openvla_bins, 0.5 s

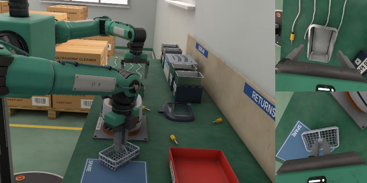R -54 170 890, -8 94 34, 62 -22 75, 13. L -19 -78 1459, -8 94 33, 98 1 21, 110. Base. Camera 504, 7 -94 -33

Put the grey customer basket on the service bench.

128 128 128 128 128 128 67 128 128 128 128 129 128 255 128 128 128
